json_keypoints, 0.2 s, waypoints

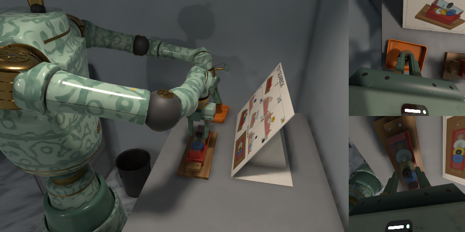R 503 -19 94, 0 0 -100, 89 -45 0, 45. L 647 238 81, 32 -17 -93, -51 -86 -1, 12. Base. Camera 349 -767 623, 8 86 -51, 99 -12 -6
{"right": {"points": [503.6, -18.8, 213.7, 474.4, -4.3, 93.7, 532.4, -33.2, 93.6]}, "left": {"points": [609.1, 259.3, 192.8, 638.9, 224.6, 80.7, 655.3, 252.4, 81.1]}, "base": [0.0, 0.0, 0.000]}

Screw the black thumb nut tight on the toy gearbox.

{"right": {"points": [504.1, -18.9, 213.0, 492.3, -14.3, 93.0, 515.4, -23.4, 93.0]}, "left": {"points": [609.8, 259.2, 193.0, 642.2, 229.5, 80.9, 652.5, 246.6, 81.1]}, "base": [0.1, -0.1, 0.000]}
